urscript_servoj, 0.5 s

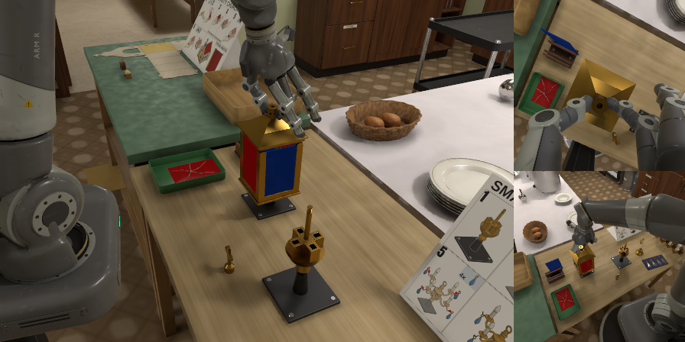R joints -40 7 -13 108 -12 59 66, 521 256 1036, 21 14 -97, 55 -84 0, 19, tips 0 -22 175, 30 98 175, 0 20 177, -30 99 175. Torso joints 669. Camera 248 -574 1456, 23 79 -56, 96 -26 2
servoj([-0.6964, 0.1204, -0.2191, 1.8888, -0.2089, 1.0348, 1.1606])
rq_move(224)
set_thumb([0.000, -0.022, 0.175])
set_index([0.030, 0.098, 0.175])
set_middle([0.000, 0.020, 0.177])
set_ring([-0.030, 0.099, 0.175])
set_torso([0.669])

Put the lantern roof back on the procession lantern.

servoj([-0.6917, 0.1352, -0.2169, 1.9171, -0.1863, 0.9822, 1.1690])
rq_move(248)
set_thumb([0.000, 0.005, 0.161])
set_middle([0.000, -0.023, 0.153])
